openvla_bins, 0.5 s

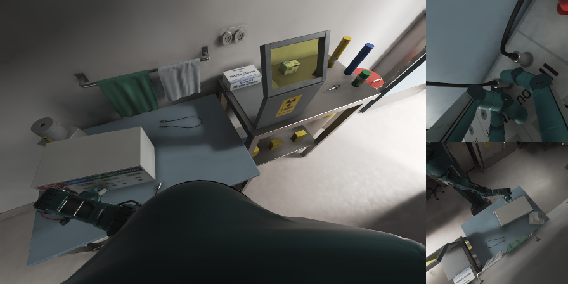R -503 233 723, -11 -7 99, -16 -98 -9, 22, tips 0 30 105, 12 7 150, -12 7 150. Base. Camera 793, 0 -52 -86

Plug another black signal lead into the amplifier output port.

128 126 129 128 128 128 12 128 128 128 128 128 128 128 128 128 128 128 128
